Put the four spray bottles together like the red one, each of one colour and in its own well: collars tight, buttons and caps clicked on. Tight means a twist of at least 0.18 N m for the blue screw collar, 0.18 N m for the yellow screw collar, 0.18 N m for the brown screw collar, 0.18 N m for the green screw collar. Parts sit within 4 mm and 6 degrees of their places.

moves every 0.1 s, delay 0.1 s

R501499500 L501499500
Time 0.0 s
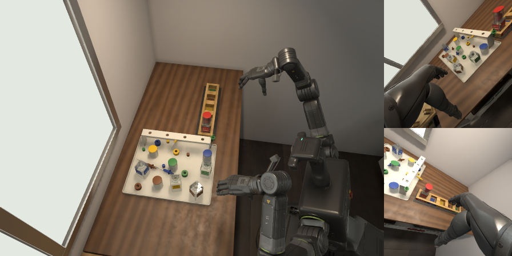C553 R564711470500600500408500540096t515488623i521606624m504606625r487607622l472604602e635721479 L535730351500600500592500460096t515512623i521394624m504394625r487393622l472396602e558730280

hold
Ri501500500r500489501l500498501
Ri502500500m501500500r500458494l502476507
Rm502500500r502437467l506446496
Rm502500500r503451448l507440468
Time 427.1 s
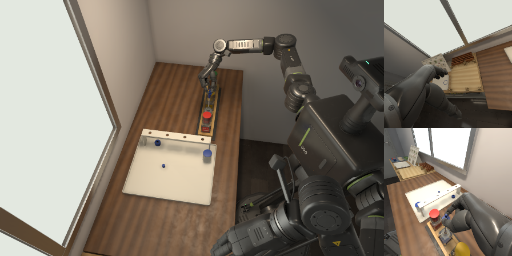C553 R515729486519582447409495459000t515536625i516557626m507545563r489542556l478542551e601681510 L520650285500600500596500529096t515512623i521394624m504394625r487393622l472396602e586657257

R500502500
R500503500
R500504499
R500505499
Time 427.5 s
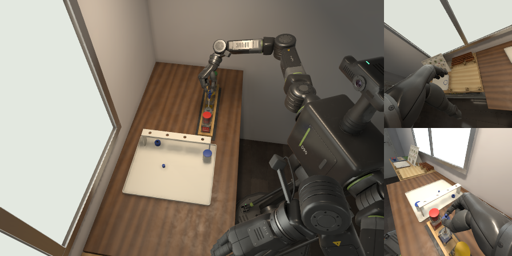C553 R515731486519582447409495459000t515536625i516557626m507545563r489542556l478542551e601681510 L520650285500600500596500529096t515512623i521394624m504394625r487393622l472396602e586657257

R500504499
R500504499
R500504498
R500504498
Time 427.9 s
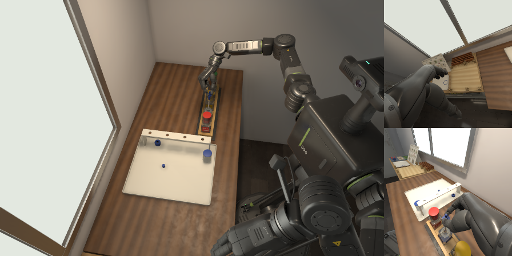C553 R515733486519582447409495459000t515536625i516557626m507545563r489542556l478542551e601681510 L520650285500600500596500529096t515512623i521394624m504394625r487393622l472396602e586657257

R500504499
R500504499
R500504499
R500504499
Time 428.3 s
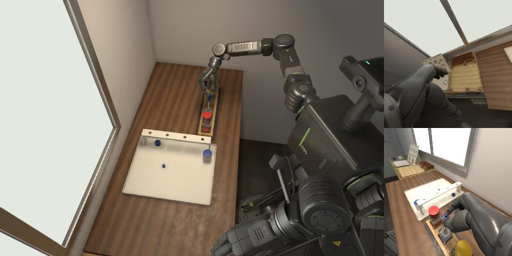C553 R515735486519582447409495459000t515536625i516557626m507545563r489542556l478542551e600681510 L520650285500600500596500529096t515512623i521394624m504394625r487393622l472396602e586658257

R500505499
R500505499
R500504499
R500503499
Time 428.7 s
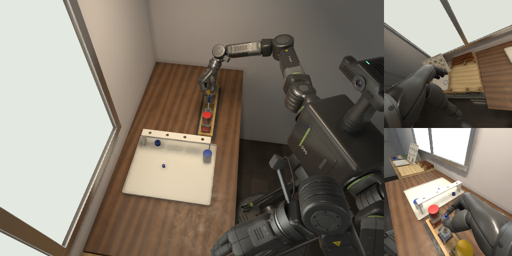C553 R515738486519582447409495459000t515536625i516557626m507545563r489542556l478542551e599682510 L520650285500600500596500529096t515512623i521394624m504394625r487393622l472396602e586658257

R500503499
hold
hold
hold
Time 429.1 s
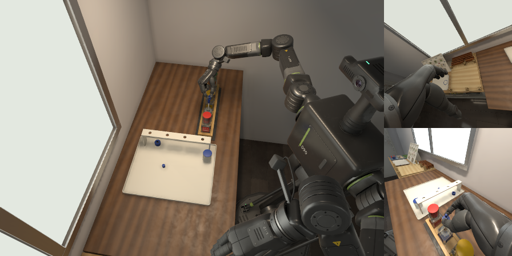C553 R515739486519582447409495459000t515536625i516557626m507545563r489542556l478542551e599682510 L520650285500600500596500529096t515512623i521394624m504394625r487393622l472396602e586657257

R500503499
R500509499
R500515498
R500518498
R500517498
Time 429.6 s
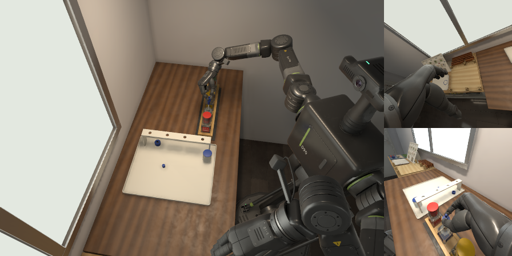C553 R515743486519582447409495459000t515536625i516557626m507545563r489542556l478542551e598682510 L520650285500600500596500529096t515512623i521394624m504394625r487393622l472396602e586657257

R500516499
R500514499
R500513499
R500512499
